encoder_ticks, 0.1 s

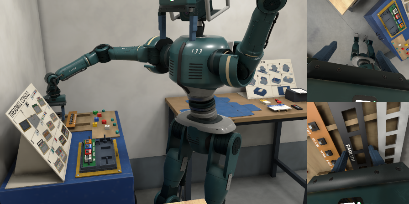R joints 90 75 -114 64 -79 69 -68, 416 -607 930, 0 0 -100, 82 -57 0, 58. L joints 156 30 -121 85 -37 105 -134, 379 172 1385, 0 0 -100, 0 -100 0, 110. Torso joints 478. Base. Camera 1129 798 1472, -68 -67 -30, -70 72 -2
3074,2901,748,2774,1152,2830,1270,58,3824,2390,672,3015,1626,3239,523,110,478,0,0,2048

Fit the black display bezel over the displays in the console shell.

3077,2902,749,2776,1150,2834,1271,54,3824,2391,672,3015,1626,3239,523,110,478,0,0,2048
